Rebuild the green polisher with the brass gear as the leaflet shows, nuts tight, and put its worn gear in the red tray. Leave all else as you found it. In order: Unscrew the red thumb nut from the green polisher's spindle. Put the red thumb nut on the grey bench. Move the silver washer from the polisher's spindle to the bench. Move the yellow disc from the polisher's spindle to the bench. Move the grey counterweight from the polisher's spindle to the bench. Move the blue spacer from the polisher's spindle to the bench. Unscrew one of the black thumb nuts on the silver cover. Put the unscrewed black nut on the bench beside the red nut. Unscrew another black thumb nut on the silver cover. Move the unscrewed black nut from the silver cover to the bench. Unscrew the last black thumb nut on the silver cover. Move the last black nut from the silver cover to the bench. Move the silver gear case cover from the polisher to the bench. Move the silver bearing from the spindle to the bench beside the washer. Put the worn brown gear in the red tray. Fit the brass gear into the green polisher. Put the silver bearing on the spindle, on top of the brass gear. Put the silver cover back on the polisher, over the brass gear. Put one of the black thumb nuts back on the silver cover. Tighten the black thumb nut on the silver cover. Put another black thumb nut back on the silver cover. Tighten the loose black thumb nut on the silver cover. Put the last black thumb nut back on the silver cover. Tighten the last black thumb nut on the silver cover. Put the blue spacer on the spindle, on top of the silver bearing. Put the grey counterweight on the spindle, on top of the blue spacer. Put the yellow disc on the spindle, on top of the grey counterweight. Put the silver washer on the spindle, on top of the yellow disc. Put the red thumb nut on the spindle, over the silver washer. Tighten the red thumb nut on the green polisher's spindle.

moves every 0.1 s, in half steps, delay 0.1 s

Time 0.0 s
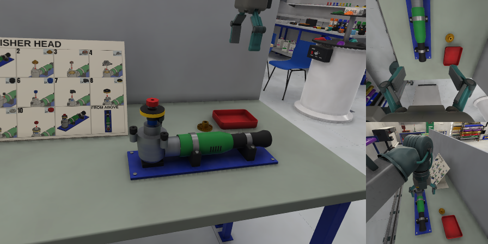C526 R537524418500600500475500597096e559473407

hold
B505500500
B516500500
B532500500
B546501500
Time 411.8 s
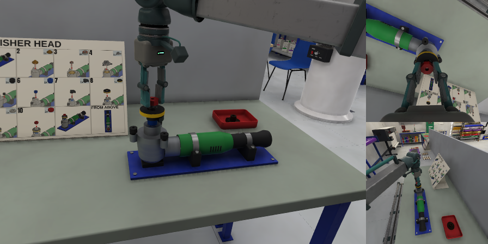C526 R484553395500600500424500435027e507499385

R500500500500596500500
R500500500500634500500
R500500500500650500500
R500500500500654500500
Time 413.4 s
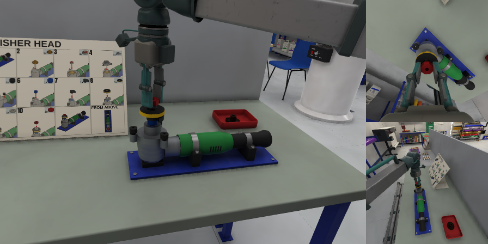C526 R484553395500600500562500579027e506499385

R500500500500656500500
R500500500500658500500
R500500500500658500500
R500500500501658501500
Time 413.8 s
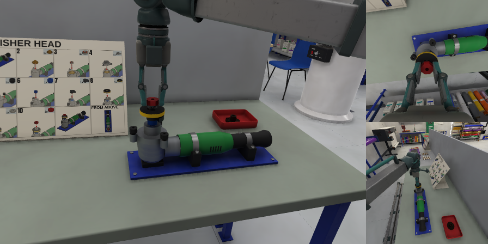C526 R484553395500600500600500505027e506499385

R500500500501656501500
R500500500501656501500
R500500500501656501500
R500500500501656501500
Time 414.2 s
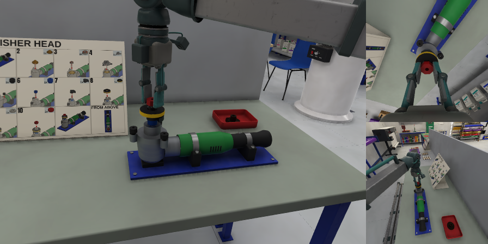C526 R484553395500600500569500428027e506499385

R500500500501650501500
R500500500501614501500
R500500500500572500510
R500500500500534500509
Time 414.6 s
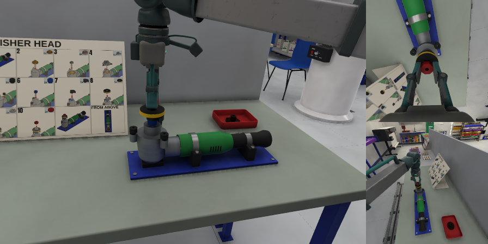C526 R484553395500600500490500400027e507499385

hold
hold
hold
hold
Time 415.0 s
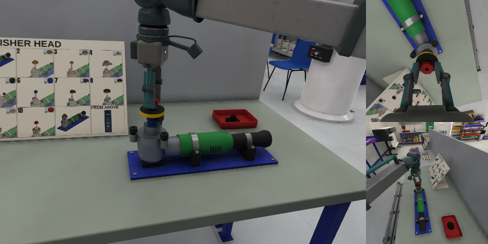C526 R484553395500600500481500402036e506499385

R500500500500452500500
R500500500500406500500
R500500500500366500500
R500500500500352500500
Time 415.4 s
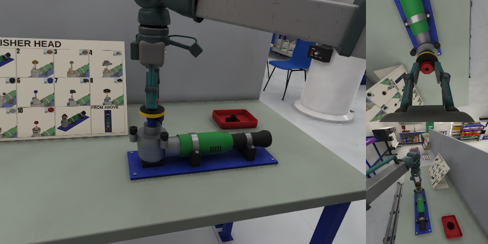C526 R484553395500600500509500400036e506499385

R500500500500348500500
R500500500500346500500
R500500500500346500500
R500500500500346500500
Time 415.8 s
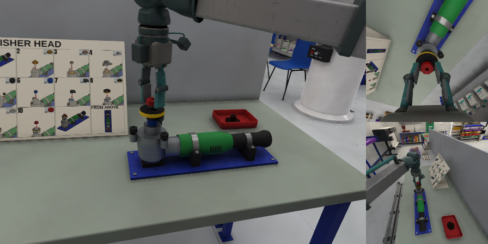C526 R484553395500600500580500439036e506499385

R500500500500346500500
R500500500500346500500
R500500500500346500500
R500500500500346500500
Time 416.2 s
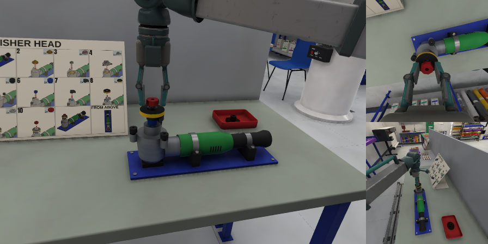C526 R484553395500600500598500519036e507499385

R500500500500344500500
R500500500500344500500
R500500500500344500500
R500500500500346500500
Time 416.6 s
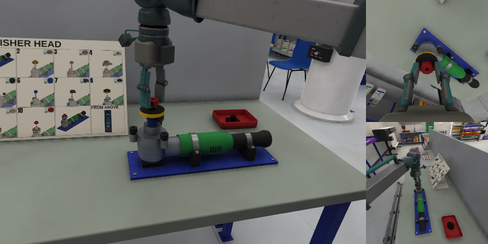C526 R484553395500600500541500591036e507499385

R500500500500346500500
R500500500500346500500
R500500500500346500500
R500500500500346500500
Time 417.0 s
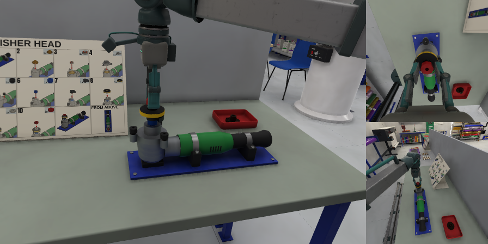C526 R484553395500600500469500595036e507499385

R500500500500346500500
R500500500500346500500
R500500500500346500500
R500500500500346500500
